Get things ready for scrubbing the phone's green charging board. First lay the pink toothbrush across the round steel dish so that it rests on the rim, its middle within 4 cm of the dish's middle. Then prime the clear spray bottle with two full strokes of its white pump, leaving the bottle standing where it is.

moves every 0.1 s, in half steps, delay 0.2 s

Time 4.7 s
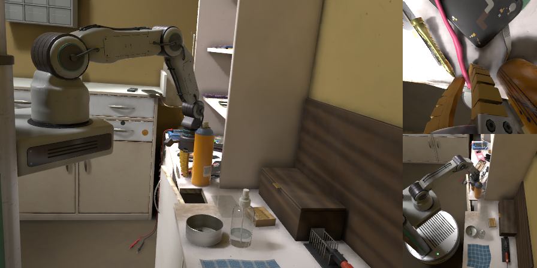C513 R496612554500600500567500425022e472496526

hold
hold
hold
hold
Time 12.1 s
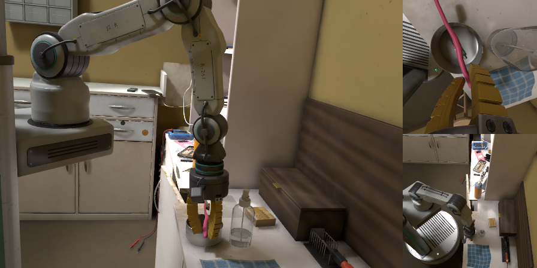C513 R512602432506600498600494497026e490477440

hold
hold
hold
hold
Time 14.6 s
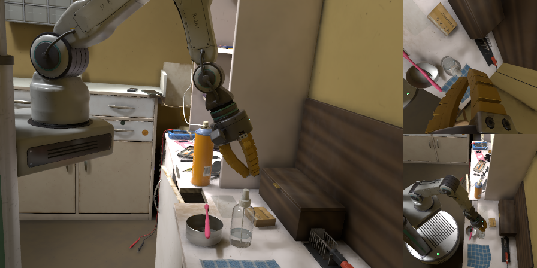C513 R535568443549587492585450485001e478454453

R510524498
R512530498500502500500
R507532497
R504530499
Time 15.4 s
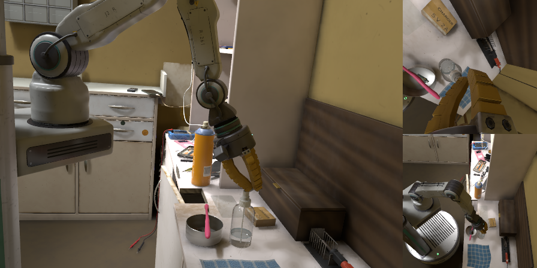C513 R538576442550586491585449484000e484462452

R496534501
R496532501
hold
hold
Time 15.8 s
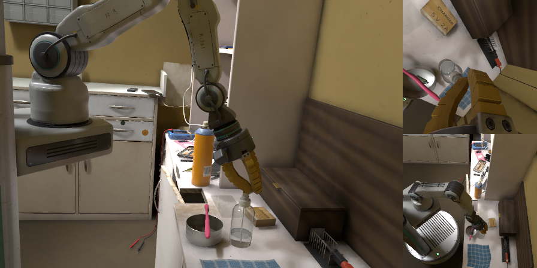C513 R538578442550586491585449484000e485463452

R496518501
R496504501
R496494501
R498490501
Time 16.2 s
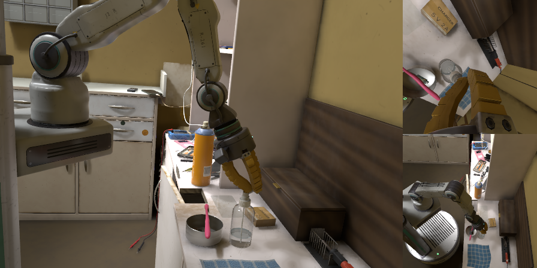C513 R538577442549586491585450484000e485463452

R498492501
hold
R499512503
R501528502
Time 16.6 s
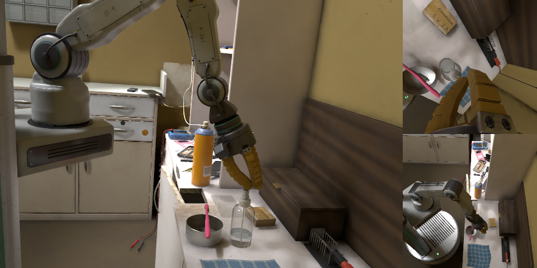C513 R538575442549587491585450484001e483461452

R499536503
R499542503
R499538503
hold
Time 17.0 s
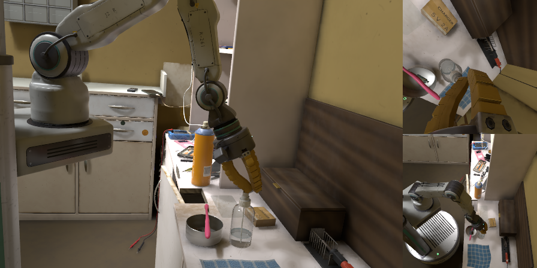C513 R538577442550586491585449485000e485463452

hold
R497522503
R497510503
R497494503
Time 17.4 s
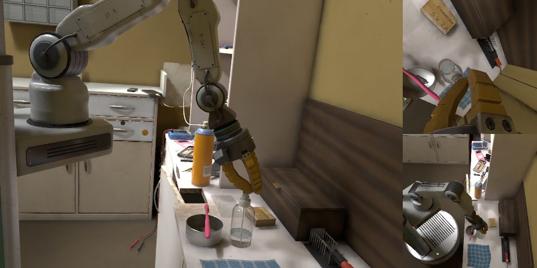C513 R538578442550586491585449485000e485463452

R497482503500500500540
R497472503500500500540
R497458503499500498540
R486444503499500498540
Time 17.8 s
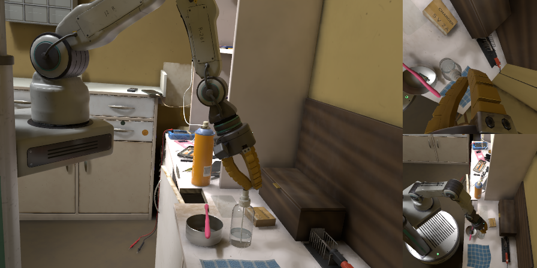C513 R538574442549587491585450484001e483461452

R478436504500500500540
R471430507500500500540
R469426508500500500540
R471428507500500500540
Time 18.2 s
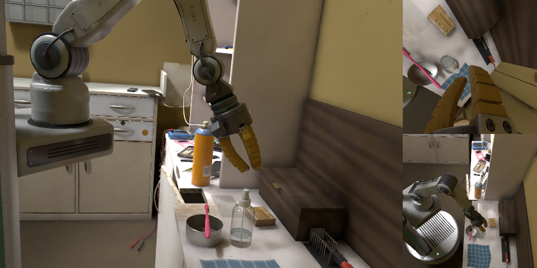C513 R534561443549586491585450484020e476451453

R472436506500500500540
R481454505500500500540
R489474504501500502540
R496490501501500502540
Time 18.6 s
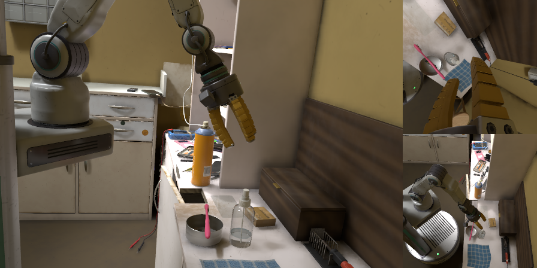C513 R528546444550586491585449484054e462440456

R500496500500500500534
hold
hold
hold
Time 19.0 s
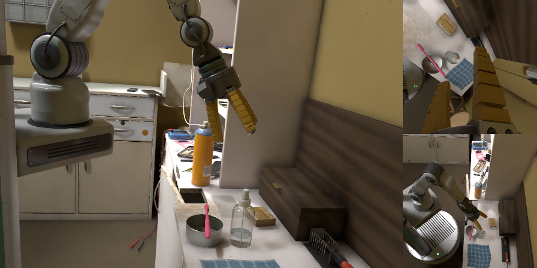C513 R526544444549587491585450484088e458437456

hold
hold
hold
hold
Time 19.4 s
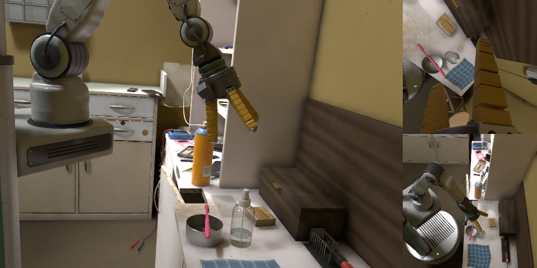C513 R526544444549587491585450484101e458437456

hold
hold
hold
hold
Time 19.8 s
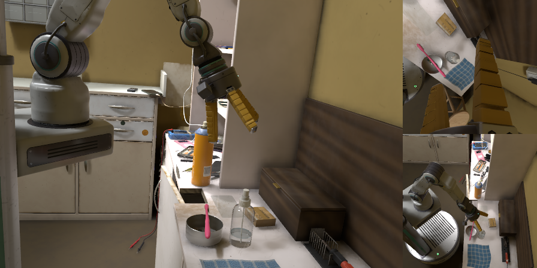C513 R527544444549587491585450484101e458437456

hold
hold
hold
hold
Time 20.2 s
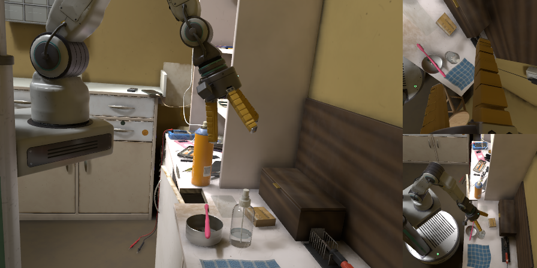C513 R527544444549587491585450484101e458437456

done
